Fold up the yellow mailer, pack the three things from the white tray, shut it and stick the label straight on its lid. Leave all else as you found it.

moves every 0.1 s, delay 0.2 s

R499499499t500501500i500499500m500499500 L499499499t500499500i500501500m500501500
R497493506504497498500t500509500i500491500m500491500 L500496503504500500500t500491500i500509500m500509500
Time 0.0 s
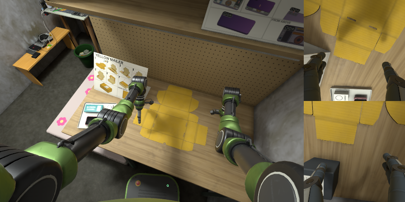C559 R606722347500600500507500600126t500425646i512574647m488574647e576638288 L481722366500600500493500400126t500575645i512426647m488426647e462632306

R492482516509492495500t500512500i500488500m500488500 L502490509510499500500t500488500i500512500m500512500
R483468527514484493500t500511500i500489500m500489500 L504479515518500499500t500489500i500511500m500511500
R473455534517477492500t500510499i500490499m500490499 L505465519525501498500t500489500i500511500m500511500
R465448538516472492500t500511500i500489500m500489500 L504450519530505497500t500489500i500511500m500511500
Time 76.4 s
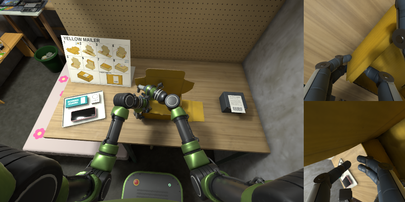C559 R484678372442570543556572458014t500484645i512514646m488515647e552651259 L488696347507600501588493548005t500511643i512486646m488491644e448653255

R501506499
R501507500i500501500m500504500 L500500500
R501509500m500506501
R502512500i500503501m500508502
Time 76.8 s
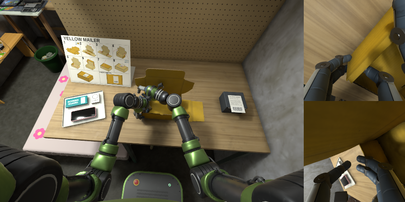C559 R484680373441569541557572461011t500484645i512513646m488511646e552651260 L488696348507600501588493548005t500511643i512486646m488491644e448653256

R502515500i500505502m500510503
R502518500500500500500m500512504 Lt500489495i500519491m500506498
R502519500i500509503m500515504 Lt500491496i500517492m500503499
R502519500i500511504m500518505 Lt500490496i500518491m500504499
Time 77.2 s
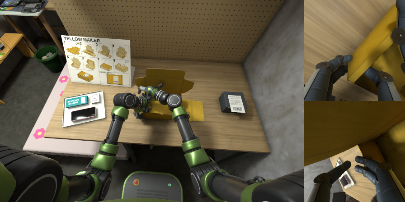C559 R485681373441569541557572460007t500484645i512510644m488506644e552651261 L488697348507600501588494548001t500508642i512488645m488492644e448653256

R502519500i500514505m500522506 Lt500488494i500519490m500505498
Ri500516505m500525507 Lt500485492i500521489m500507497
Ri500518506m500528508
Ri500520506m500530508 Lt500483491i500522489m500507498
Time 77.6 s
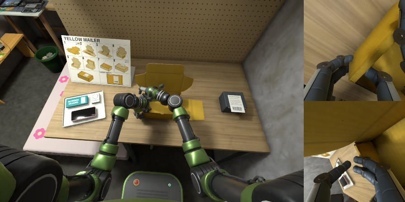C559 R486682374441570541557572460004t500484645i512506643m488503642e552651261 L488697348507600501588493548000t500508642i512490644m488495643e448653257

Ri500522507m500533508 Lt500485493i500520490m500505499
Ri500523507m500535508 Lt500489495i500517492m500502500
Ri500525507m500536507 Lt500490495m500501500
Ri500526507m500538507 Lt500490495
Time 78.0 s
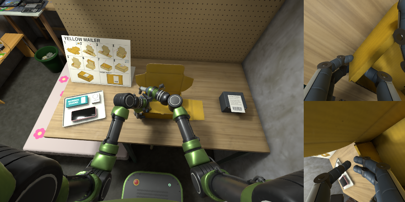C559 R486682374441570541557572460005t500484645i512507644m488505644e552651261 L488697348507600501588493548000t500508643i512490645m488495644e448653257

Ri500527506m500539506
Ri500527506m500540505 Lt500492496i500515493m500500501
R501514499i500528506m500540504 Lt500496499i500511495m500496502
R501509499i500528506m500541504 Lt500499500i500508497m500494502
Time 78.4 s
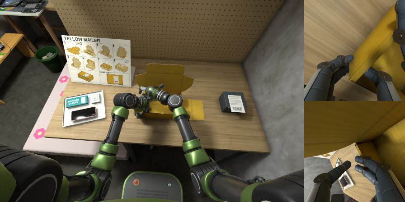C559 R486681374441569541557572460008t500484645i512510645m488508646e552651262 L488697348507600501588493548000t500508643i512490645m488495644e448653257

R501505499i500528505m500541503 Lt500501501i500505499m500494502
R502501498i500526504 Lt500501500i500504499
R503497497 Lt500501500i500503499m500500499
R503493496m500529501 Li500503499m500502499
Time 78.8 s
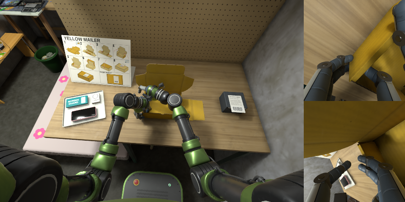C559 R486679374441570541557572460019t500484645i512520648m488521648e552651261 L489696348507600501588493548004t500510644i512490645m488489646e449653256

R502495497i500514502m500522501 Li500502500m500501499
R501498497i500508501m500515501 Li500501500m500501500
Ri500501500m500508501 Lt500500501
Ri500496499m500502500
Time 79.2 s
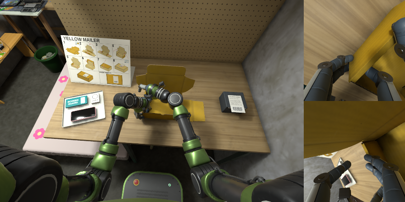C559 R486676373441569541557572460033t500484645i512532650m488535650e552651260 L488696348507600501588493548005t500511644i512490646m488489646e448653256

Ri500493499m500498501 Li500500501
Ri500488498m500495500 Lm500500501
Ri500487497m500492500
Ri500489497m500490499
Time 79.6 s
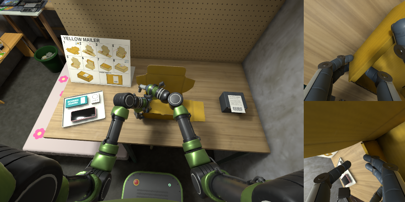C559 R486677373441569541557572460028t500484645i512526649m488532650e552651259 L488696348507600501588493548006t500512646i512489646m488489646e448653255

Rm500487497
Rm500489497 Lt500500499m500500499
Rm500492498 L499501498
hold
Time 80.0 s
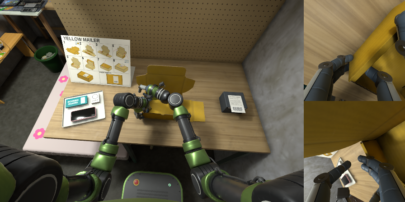C559 R486677372441569541557572460017t500484645i512516647m488521648e552651259 L488696347507600501588493548006t500512646i512489647m488489647e448653255

hold
hold
R512492493t500499500i500501500m500501500
R526484487499500499500m500501500 L500498499t500502501i500498500m500497501
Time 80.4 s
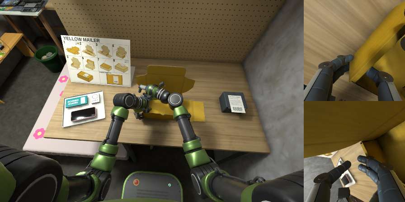C559 R486677372441569541557572460014t500484645i512515646m488515647e552651259 L488697347507600501588493548007t500513645i512489647m488489646e448653255

R544477480498500497500 L501485499t500507501i500492500m500493501
R556473477496500496500 L503469500501501501500t500511501i500489500m500489501
R565474476494501493500 L508450503503504502500i500490500m500491500
R569476477492503491500 L514442506505509503500t500506500
